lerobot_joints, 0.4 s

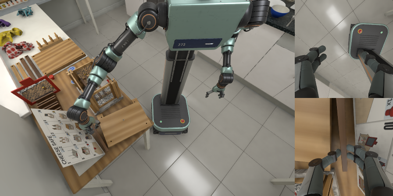R joints 9 48 63 49 -82 34, 416 -600 854, -1 1 -100, 59 -81 -2, 11, tips 0 -14 145, 12 14 146, -12 14 146. L joints -48 12 108 9 -59 94, 111 289 711, 0 0 -100, 0 -100 0, 90, tips 0 54 145, 12 -53 147, -12 -53 147. Torso joints 813. Base. Camera 719 -249 1734, -51 -1 -86, 2 100 -2
{"right_j1.pos": 9.3, "right_j2.pos": 48.3, "right_j3.pos": 63.3, "right_j4.pos": 48.6, "right_j5.pos": -82.1, "right_j6.pos": 34.0, "right_grip.pos": 9, "right_thumb_x.pos": 0.0, "right_thumb_y.pos": -14.5, "right_thumb_z.pos": 144.7, "right_index_x.pos": 11.5, "right_index_y.pos": 13.7, "right_index_z.pos": 146.4, "right_middle_x.pos": -11.5, "right_middle_y.pos": 13.6, "right_middle_z.pos": 146.2, "left_j1.pos": -48.5, "left_j2.pos": 11.8, "left_j3.pos": 108.0, "left_j4.pos": 8.9, "left_j5.pos": -59.2, "left_j6.pos": 94.4, "left_grip.pos": 71, "left_thumb_x.pos": 0.0, "left_thumb_y.pos": 54.2, "left_thumb_z.pos": 145.3, "left_index_x.pos": 11.5, "left_index_y.pos": -53.0, "left_index_z.pos": 147.0, "left_middle_x.pos": -11.5, "left_middle_y.pos": -53.0, "left_middle_z.pos": 147.0, "t1.pos": 813.1, "forward.pos": 0.0, "left.pos": 0.0, "turn_left.pos": 0.0}

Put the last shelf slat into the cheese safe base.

{"right_j1.pos": 4.8, "right_j2.pos": 52.0, "right_j3.pos": 69.9, "right_j4.pos": 53.0, "right_j5.pos": -83.2, "right_j6.pos": 38.0, "right_grip.pos": 0, "right_thumb_x.pos": 0.0, "right_thumb_y.pos": -6.8, "right_thumb_z.pos": 142.2, "right_index_x.pos": 11.5, "right_index_y.pos": 8.5, "right_index_z.pos": 144.6, "right_middle_x.pos": -11.5, "right_middle_y.pos": 7.6, "right_middle_z.pos": 144.2, "left_j1.pos": -48.5, "left_j2.pos": 11.8, "left_j3.pos": 108.0, "left_j4.pos": 8.9, "left_j5.pos": -59.2, "left_j6.pos": 94.4, "left_grip.pos": 71, "left_thumb_x.pos": 0.0, "left_thumb_y.pos": 54.1, "left_thumb_z.pos": 146.1, "left_index_x.pos": 11.5, "left_index_y.pos": -53.3, "left_index_z.pos": 146.9, "left_middle_x.pos": -11.5, "left_middle_y.pos": -53.3, "left_middle_z.pos": 146.9, "t1.pos": 813.1, "forward.pos": 0.0, "left.pos": 0.0, "turn_left.pos": 0.0}
